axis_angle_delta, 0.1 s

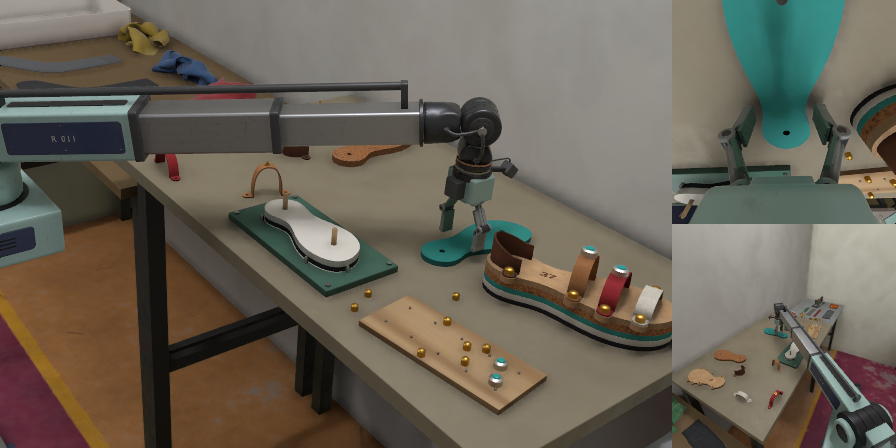R 727 -593 29, 0 0 -100, -4 -100 0, 73. Base. Camera -339 -1517 795, 56 68 -48, 79 -61 7

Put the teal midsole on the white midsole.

position: 0.0 0.0 -1.2; rotation: -0.63 -0.78 0.01 0.5
